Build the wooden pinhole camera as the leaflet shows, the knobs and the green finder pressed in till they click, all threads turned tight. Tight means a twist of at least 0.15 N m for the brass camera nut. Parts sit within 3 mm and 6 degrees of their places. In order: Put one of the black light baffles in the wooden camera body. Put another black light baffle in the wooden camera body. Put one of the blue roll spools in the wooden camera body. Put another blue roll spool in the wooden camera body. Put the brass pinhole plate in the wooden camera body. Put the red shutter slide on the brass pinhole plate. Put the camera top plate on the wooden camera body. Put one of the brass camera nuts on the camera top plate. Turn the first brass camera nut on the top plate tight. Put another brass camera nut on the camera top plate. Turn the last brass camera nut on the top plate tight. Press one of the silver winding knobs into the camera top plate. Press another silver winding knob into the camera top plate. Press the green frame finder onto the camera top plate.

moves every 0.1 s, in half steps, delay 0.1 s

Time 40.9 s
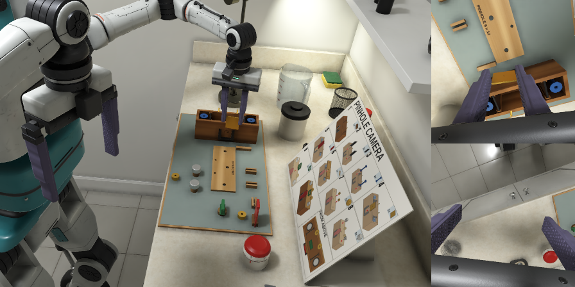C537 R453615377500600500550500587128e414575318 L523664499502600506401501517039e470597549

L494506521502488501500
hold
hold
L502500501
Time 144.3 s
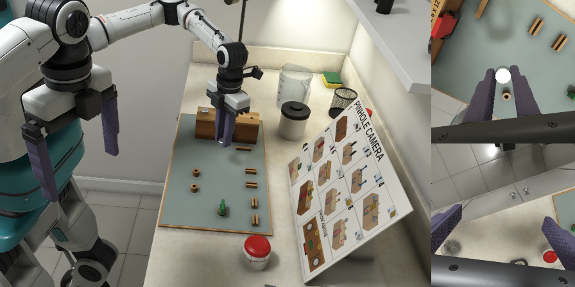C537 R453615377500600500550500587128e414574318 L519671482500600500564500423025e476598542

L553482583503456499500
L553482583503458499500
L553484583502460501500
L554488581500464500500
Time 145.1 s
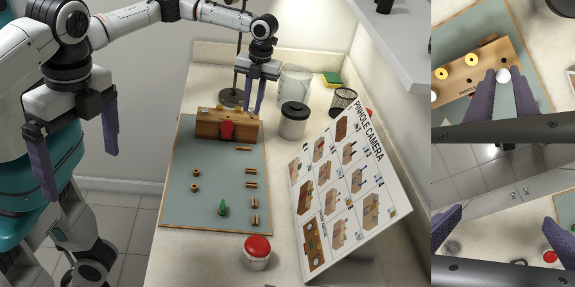C537 R453615377500600500550500587128e414574318 L540665515499600499594500466025e472599547

hold
hold
hold
L500508500
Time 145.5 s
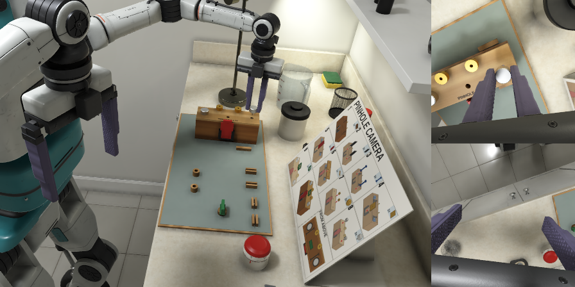C537 R453615377500600500550500587128e414574318 L542665516500600500595500468025e473598546

L500516500
L500520500
L500518500
L500514500500490500500
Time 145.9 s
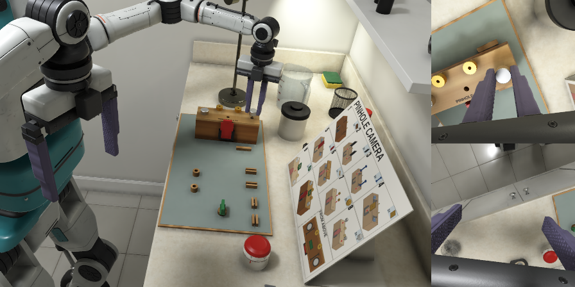C537 R453615377500600500550500587128e414574318 L542669516500600500595500468025e473600546

L500510500500480500500
L500506500500468500500
L500504500500456500500
L500504500500450500500
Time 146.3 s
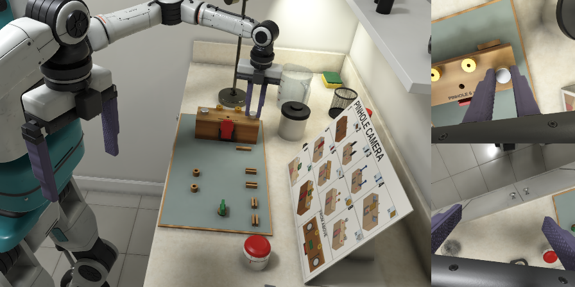C537 R453615377500600500550500587128e414574318 L542670516500600500599500486025e473600547

L500504500500448500500
L500504500500454500500e497496501
L500502500500466500500
L500502500500482500500
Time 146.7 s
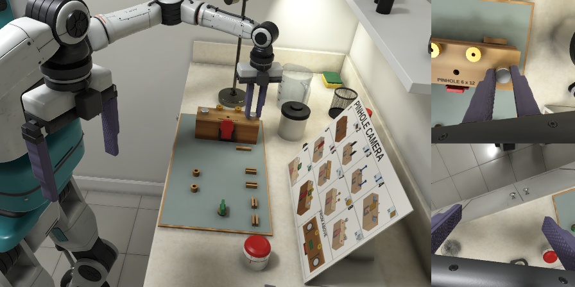C537 R453615377500600500550500587128e414574318 L542671517500600500598500522025e473600547

hold
L500500500
hold
L500500500
L500504500
L500510500
L500516500
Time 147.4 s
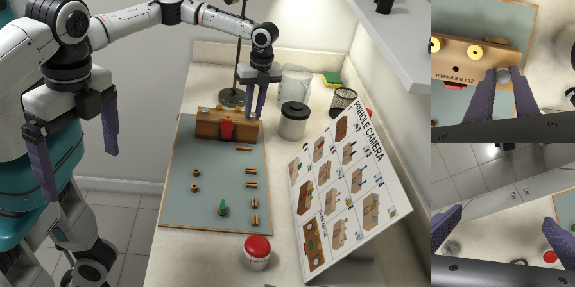C537 R453615377500600500550500587128e414574318 L542671516500600500596500527025e473600547

L500524500
L500530500
L499534502
L499536502499500502500
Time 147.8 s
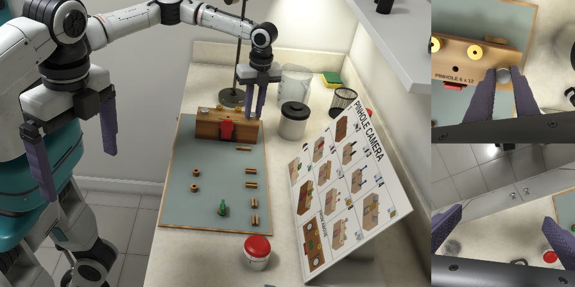C537 R452615377500600500550500587128e414574318 L542672516501600500596499527025e473601547

L500532500
L500520500
L500508500
L500500500
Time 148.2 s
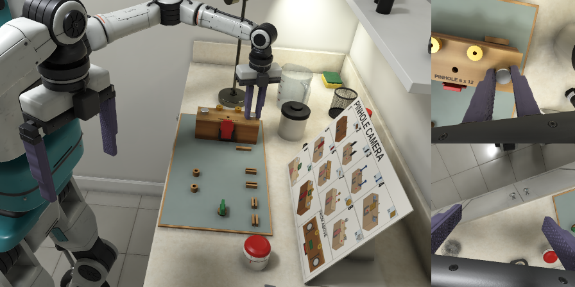C537 R452615377500600500550500587128e414574318 L542672517501600500596499527025e473601547

L500494500
L501488498
L501484498
hold
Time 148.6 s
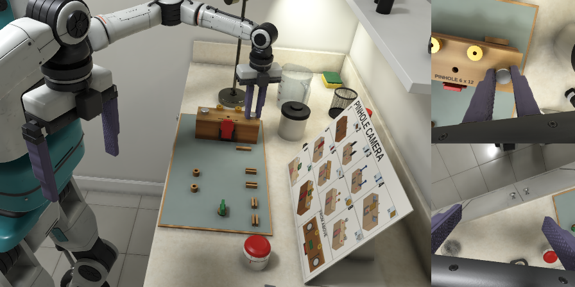C537 R453615377500600500550500587128e414574318 L542671517501600500596499527025e473601547

L498492499
hold
hold
L498504499
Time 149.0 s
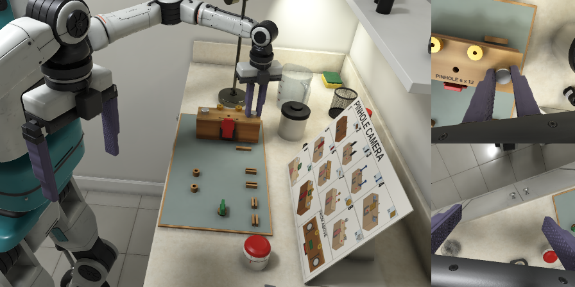C537 R453615377500600500550500587128e414574318 L542670517501600500596499527025e472601547

L498512499
L498512499
L500506500500500500512
hold
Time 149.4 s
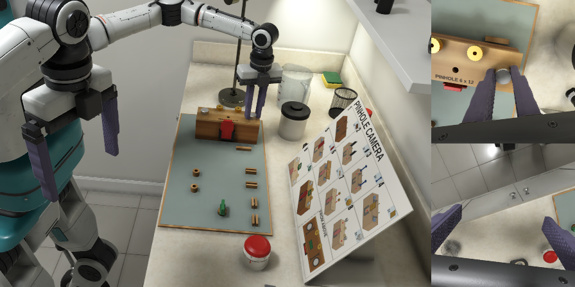C537 R453615377500600500550500587128e414574318 L542672516500600500596500527025e473601547

hold
hold
hold
hold
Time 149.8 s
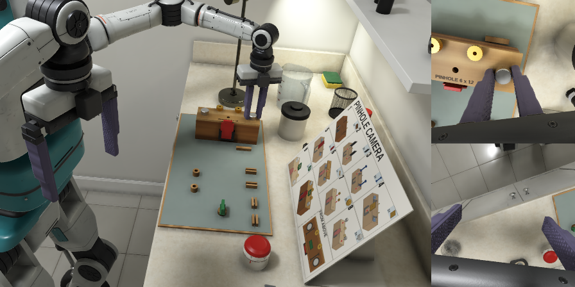C537 R453615377500600500550500587128e414574318 L542672516500600500596500527037e473601547

hold
hold
L500476500e499482497
L498454495e497474497
L489458461500502500500
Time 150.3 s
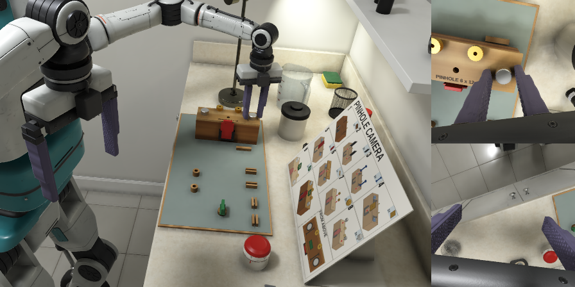C537 R453615377500600500550500587128e414574318 L542671516500600500596500527037e473600547

L479478423500506500496
L474498402500510500500
L473510399500510500500
L473516399500512500500e525494463
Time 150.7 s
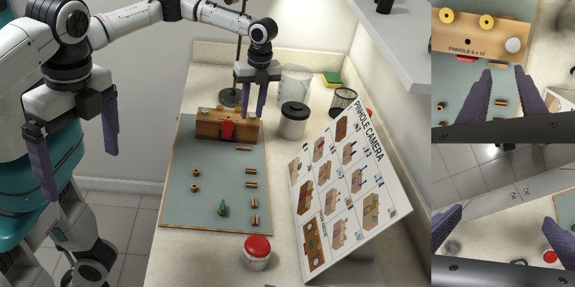C537 R453615377500600500550500587128e414574318 L538665503500600500597500523037e475597544

L474514397499512502500e525492458
L472514397497512501500e526496454
L472516397498514499500e525500454
L471516398500514500500e526498446
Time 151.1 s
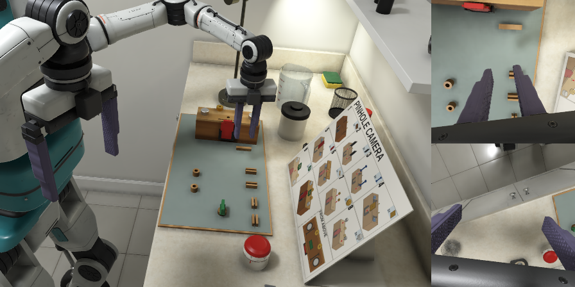C537 R453615377500600500550500587128e414574318 L532668480500600500599500514033e480596535

L473516399500514500500
L474516397498512499500
L473514399497512501500
L474516402499510502500e518500426
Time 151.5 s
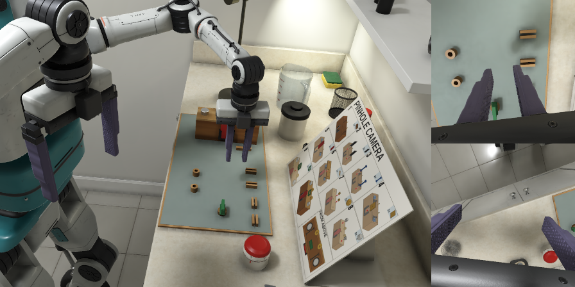C537 R453615377500600500550500587128e414574318 L525672455500600500600500503033e487597517

L475518404500510500500
L477520420
L483524440498504499500
L490530460
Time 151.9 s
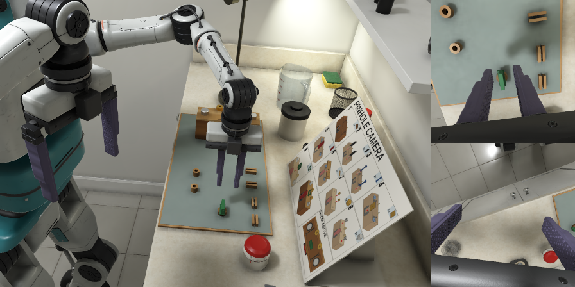C537 R453615377500600500550500587128e414574318 L520675438500600501600500497033e489597505

L495536474
L496538488
L500536496
L500536500
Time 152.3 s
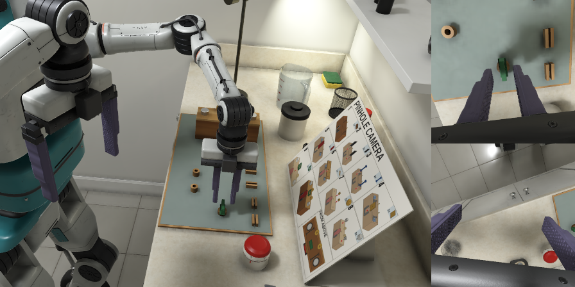C537 R453615377500600500550500587128e414574318 L519683432500600500600500496033e491602500

L501532503
L500520500
hold
hold
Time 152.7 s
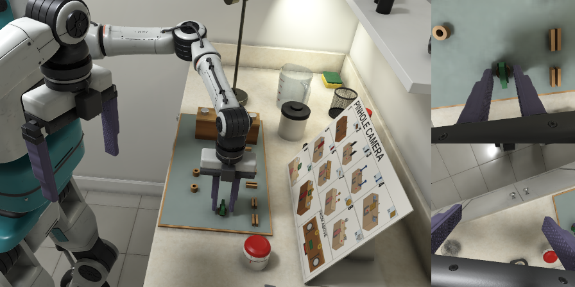C537 R453615377500600500550500587128e414574318 L519689432500600500600500496033e491605500

hold
L500500500500500500468
hold
hold
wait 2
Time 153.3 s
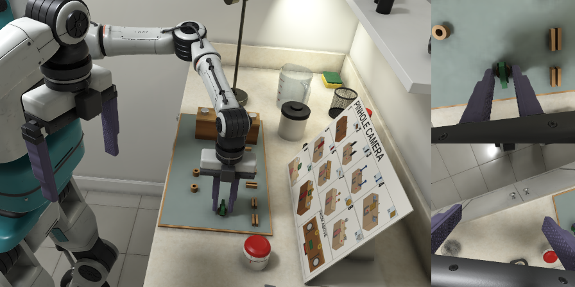C537 R453615377500600500550500587128e414574318 L519689431500600500600500496008e491605500

hold
hold
hold
L500486500e499484497
L500462500
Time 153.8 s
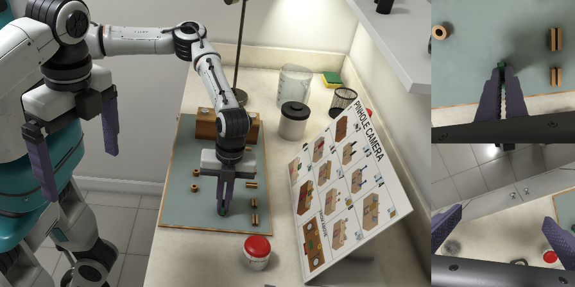C537 R453615377500600500550500587128e414574318 L519689432500600500600500496007e491605500

L501446520500494500500
L503448559500484500500
L504458588499472502500
L506470601499466502500e481478587
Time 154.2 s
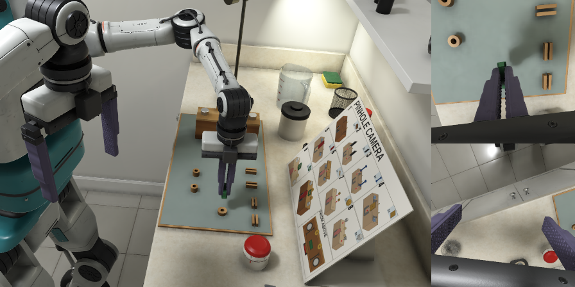C537 R453615377500600500550500587128e414574318 L519678440501600500600499504007e490599506

L504478605502462501500
L504480605502458501500
L506480605502456501500
L506480605502454501500e461490577
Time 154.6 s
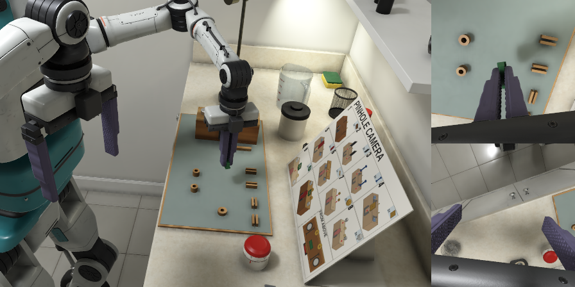C537 R453615377500600500550500587128e414574318 L520673462500600499594500534007e484596525

L506478605502454501500
L504478605501454503500
L504482605501456503500
L506482605500456500500
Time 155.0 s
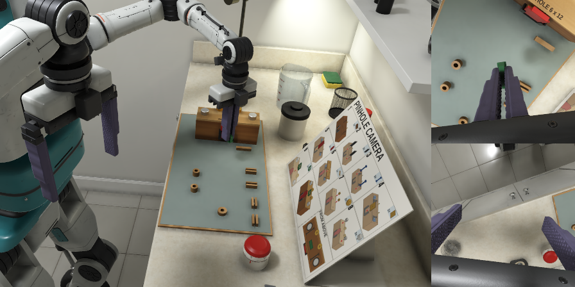C537 R453615377500600500550500587128e414574318 L521669485500600500577501564007e475595542

L506484605501460498500e454504553
L505486603502464501500e454504546
L504494589502472501500e462508537
L504506568502480501500
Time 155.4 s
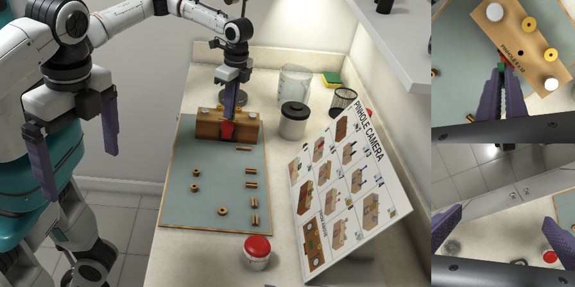C537 R453615377500600500550500587128e414574318 L522666510500600499553501585007e463598556

L503508542502488501500
L502506518
hold
hold
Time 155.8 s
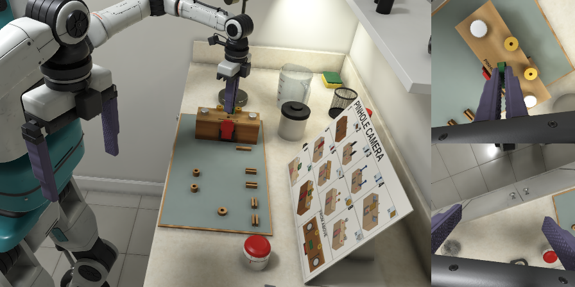C537 R453615377500600500550500587128e414574318 L523667515500600500549500587007e461599558

hold
hold
L500510500
L500518500
L500518500500494500500
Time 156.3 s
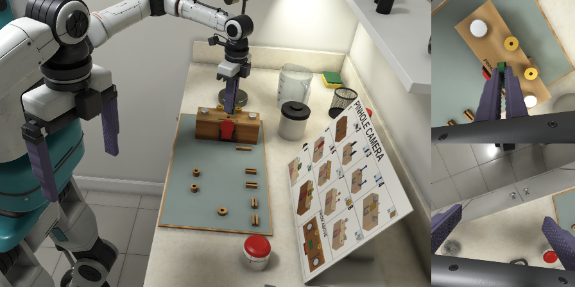C537 R453615377500600500550500587128e414574318 L523668515500600500549500587007e461599558

L500512500499484497500
L500506500499474497500
L500504500500468500500
L500504500500462500500
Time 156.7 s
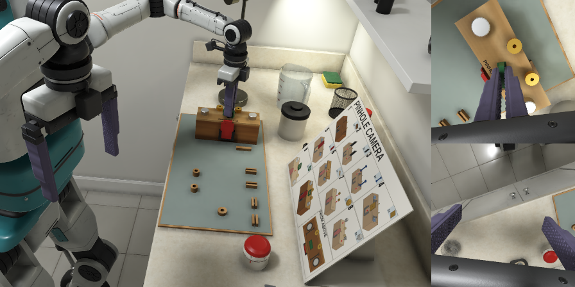C537 R453615377500600500550500587128e414574318 L523670515501600500539500592007e461600558

L501504498500460500500
L500502500500466500500
L500502500500476500500
L500502500500486500500
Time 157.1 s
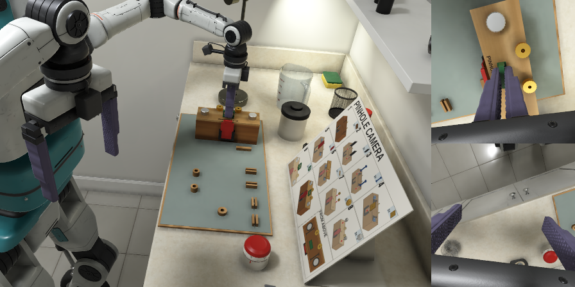C537 R453615377500600500550500587128e414574318 L523671515500600500512500599007e461600558

hold
hold
L500506500
L500512500
L500520500
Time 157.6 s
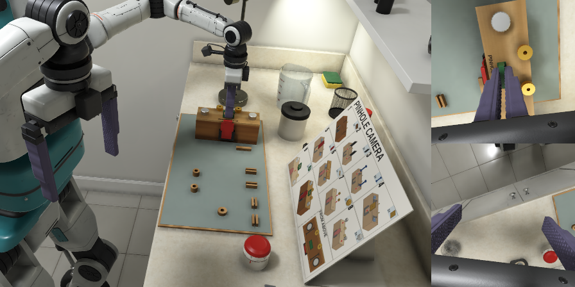C537 R453615377500600500550500587128e414574318 L523671515501600500506500600007e461601558

L500528500e503498497
L500534500
L500538500
L500540500
